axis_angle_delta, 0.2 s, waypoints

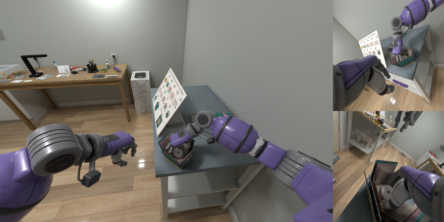R 477 -197 30, -1 0 -100, 25 97 0, 40, tips 15 17 124, 25 72 125, 6 73 125, -10 43 55. L 434 14 168, 6 -7 -100, -62 78 -9, 11, tips 15 -28 124, 15 -65 126, 7 -43 74, -10 -40 66. Base. Camera 170 -29 542, 76 -27 -60, -34 -94 0

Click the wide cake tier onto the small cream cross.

right position: 0.0 0.0 0.0; rotation: -0.92 0.38 -0.08 0.2; gripper: 4.2; thumb: 0.0 -0.1 0.0; index: 0.0 0.2 0.0; middle: 0.0 0.2 0.0; ring: 0.0 0.0 0.0
left position: 0.0 0.0 0.0; gripper: 1.1; thumb: 0.0 0.1 0.0; index: 0.0 0.0 -0.1; middle: 0.0 0.0 0.0; ring: 0.0 0.0 0.0
